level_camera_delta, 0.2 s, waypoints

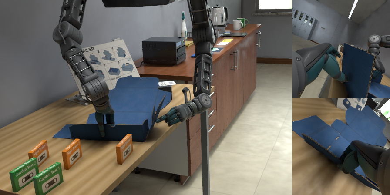R -215 610 1438, -2 99 -15, 15 15 98, 0, tips 15 34 122, 20 47 125, 3 47 123, -11 45 120. L 9 570 1431, -93 34 -15, -2 35 94, 50, tips 15 -3 125, 15 -92 126, 6 -43 75, -10 -40 66. Base. Camera 644, -2 31 95, 100 7 0

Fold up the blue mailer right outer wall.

R499507501499500500500t504531485i498479489m501493496r500499500 L507510539497497492502t502502500i500500500m500500500r500500500 B500500500
